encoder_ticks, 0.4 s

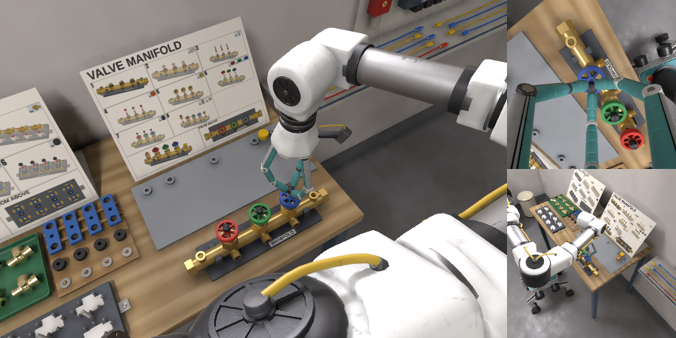R joints 52 88 -64 115 -97 80 83, 358 -401 145, 0 0 -100, -57 82 0, 10, tips 0 -11 199, 11 5 199, -9 6 199. Torso joints 511. Base. Camera 10 -193 769, 55 -20 -81, -38 -92 -3
2645,3048,1316,3358,947,2957,2993,10,0,-11,199,11,5,199,-9,6,199,511,0,0,2048

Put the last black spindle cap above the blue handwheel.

2634,3036,1308,3316,978,2951,2956,0,0,-2,195,-3,-2,194,3,-2,194,511,0,0,2048
